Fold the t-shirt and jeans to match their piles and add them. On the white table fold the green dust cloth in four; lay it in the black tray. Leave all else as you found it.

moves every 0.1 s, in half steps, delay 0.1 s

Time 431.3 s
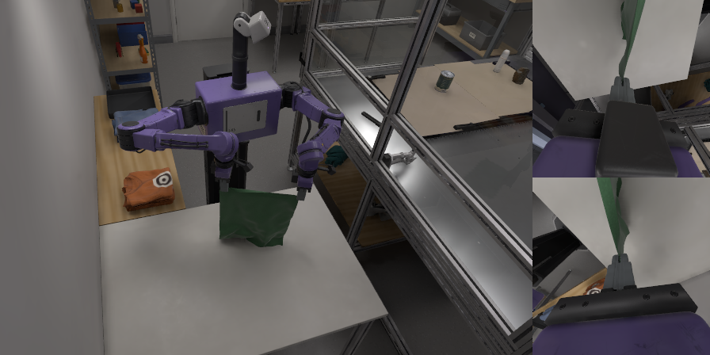C544 R483756494500600500490500400002e402713512 L553755487499600500510500599002e584721562

R501520513 L505520514
R499522514 L504522515
R499522514 L505522516
R500524520 L505524521
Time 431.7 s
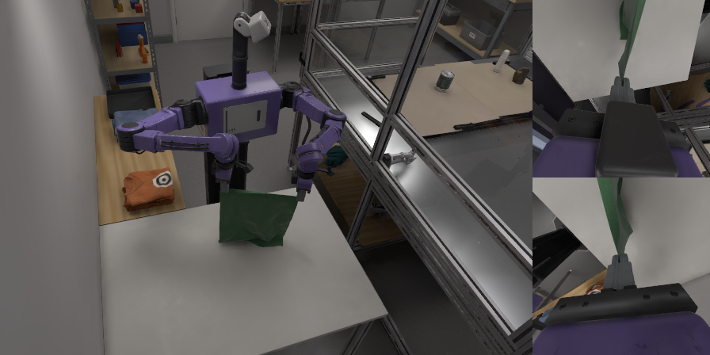C544 R483760497500600500490500400002e401715512 L553758489499600500510500600002e588723564

R501526526 L504526525
R501530533e495522496 L505530534
R502532541e495522496 L506532539
R503534547 L509534546e539524528
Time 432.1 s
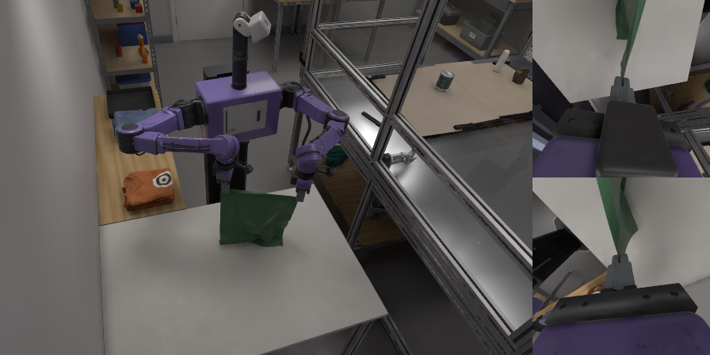C544 R484764501500600500490500400002e401718511 L554763494499600500510500599002e592726567

R504536550 L509536549e539526531
R504536550 L508534550e538524533
R504536550 L508536550e537524534
R502536548 L506536549
